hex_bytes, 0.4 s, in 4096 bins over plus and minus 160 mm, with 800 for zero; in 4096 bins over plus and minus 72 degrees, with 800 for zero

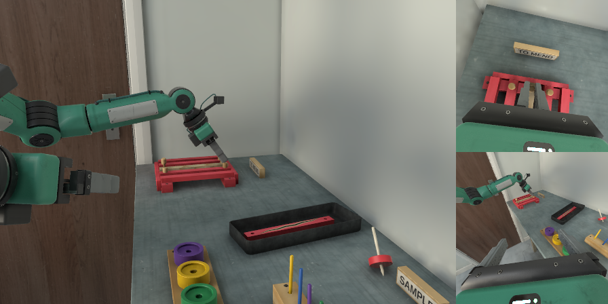R -202 165 482, 21 37 91, 98 -3 -22, 110. L -22 332 1176, 53 84 11, 20 0 -98, 12. Base. Camera 386, -1 26 97, 100 2 0

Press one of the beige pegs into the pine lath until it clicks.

8028028098008008000008307F67B5800800800FFF800800800
